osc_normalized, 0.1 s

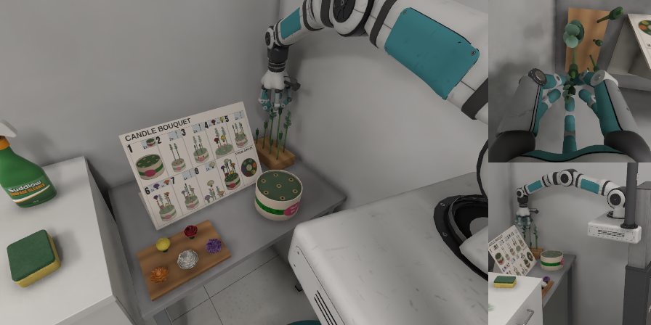R 804 -78 214, 6 -7 -100, 57 82 -2, 34, tips 0 -25 146, 23 -8 146, 14 20 147, -14 20 147, -23 -8 146. Camera 20 334 628, 73 -27 -62, -33 -94 2

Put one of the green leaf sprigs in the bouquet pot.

[0.000, 0.000, 0.000, 0.000, 0.000, 0.000, 0.59, 0.000, 0.000, 0.000, -0.008, 0.001, 0.000, -0.006, -0.013, 0.000, 0.007, -0.009, 0.000, 0.008, 0.002, 0.000]
